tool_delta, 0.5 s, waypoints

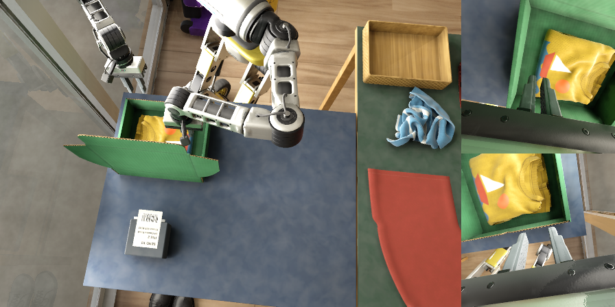R -314 1064 552, 11 96 -27, -98 14 10, 35. L -140 1069 400, 0 100 -5, -100 0 10, 9. Base. Camera 1220, 0 96 29, 100 0 0

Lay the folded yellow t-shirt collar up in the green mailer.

R500500500 L490533540510496500501 B500500500
